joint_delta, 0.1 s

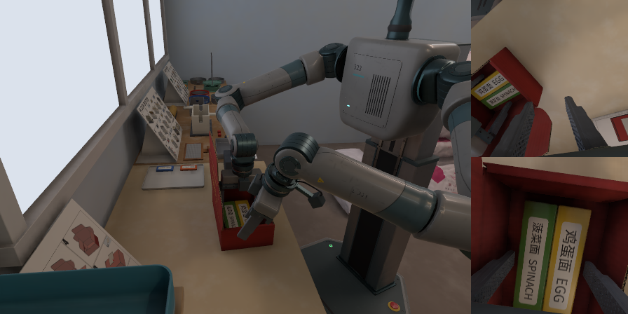R joints 69 22 -91 99 67 -84 4, 561 -47 27, 4 -1 -100, -96 26 -4, 111. L joints 62 43 -59 103 80 -79 10, 644 168 174, 16 -41 -90, 68 70 -20, 50. Torso joints 725. Base. Camera 915 667 644, -38 -81 -45, -91 42 1

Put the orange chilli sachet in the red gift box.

R513504508516513486507500 B500500500
